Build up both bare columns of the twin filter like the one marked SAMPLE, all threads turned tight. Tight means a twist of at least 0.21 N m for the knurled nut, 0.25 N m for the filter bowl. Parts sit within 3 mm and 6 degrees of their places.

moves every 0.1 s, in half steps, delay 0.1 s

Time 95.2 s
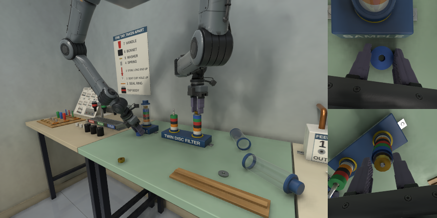C511 R540545442500600500548500412037e533482365 L461581478539585536568500427039e389461458

hold
hold
R500500500500452500500
R500500500500406500500
R500502497500394500500
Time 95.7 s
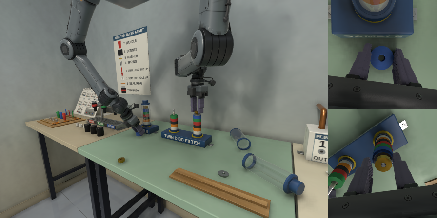C511 R540544442500600500569500427037e535482363 L461581478539585536568500427039e389461458

R500500497500392500500
R499500498500392500500
R500500500501394502500
R500500500501394502500
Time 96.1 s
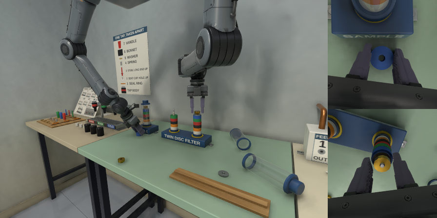C511 R540545442500600499600500502037e536483357 L461581478539585536568500427039e389461458

R500500500503394500500
R499500498500392500500
R502500499500394500500
R503500500500394500500
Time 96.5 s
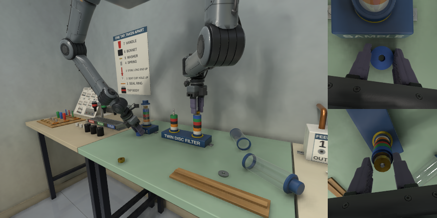C511 R540545442501600500565500576037e536483353 L461581478539585536568500427039e389461458

R499500498500392500500
R499500498501394502500
R500500500501394502500
R500500500500394500500
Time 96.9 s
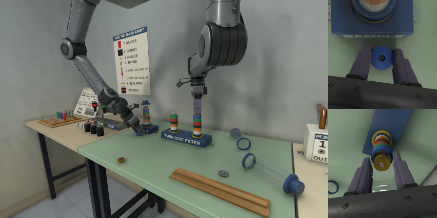C511 R540545441500600500488500599037e535483351 L461581478539585536568500427039e389461458

R500500500500394500500
R500500500500392500500
R500500500500392500500
R500500500498392501500
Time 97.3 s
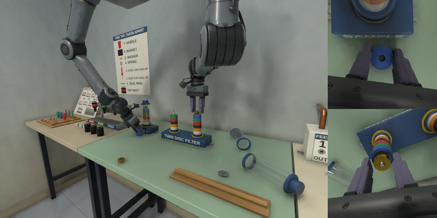C511 R540545442500600501418500557037e535483352 L461581478539585536568500427039e389461458

R500500500498394501500
R500500500500394500500
R502500499500394500500
R500500500500394500500
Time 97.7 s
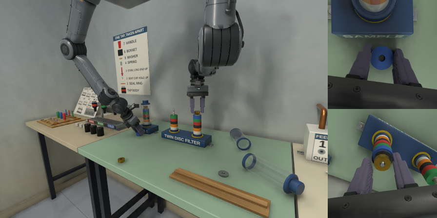C511 R540545442500600500403500478037e535483355 L461581478539585536568500427039e389461458

R500500500500394500500
R502500499500392500500
R502500499500392500500
R500500500500394500500
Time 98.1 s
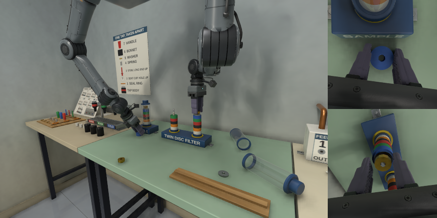C511 R540545442500600500451500413037e536483359 L461581478539585536568500427039e389461458

R500500500500394500500
R500500500500394500500e501498512
R499502498499398498463e496498498
R499502498499420498500e496500498
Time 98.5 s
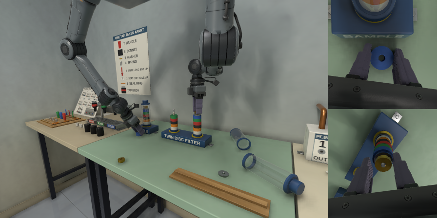C511 R540545442500600500531500405037e537482362 L461581478539585536568500427039e389461458

R500500500500446500500
R500498500500472500500
hold
hold
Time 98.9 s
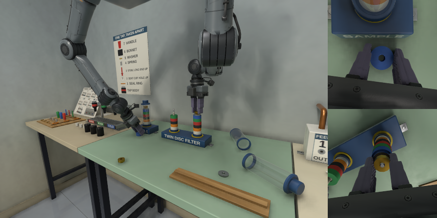C511 R540545441500600500562500422026e537482362 L461581478539585536568500427039e389461458

hold
hold
R500500500500546500500
R500500500500592500500
R500500500500608500500
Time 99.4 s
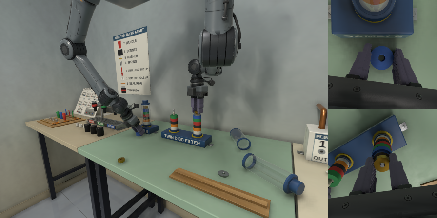C511 R540545441500600500541500409026e536483360 L461581478539585536568500427039e389461458

R500500500501608502500
R500500500501608502500
R501500502500608500500
R501500502500606500500
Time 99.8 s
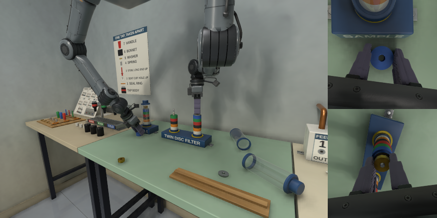C511 R540545441500600500459500409026e535483355 L461581478539585536568500427039e389461458

R501500502500606500500
R501500502500608500500
R501500502500608500500
R501500502500606500500
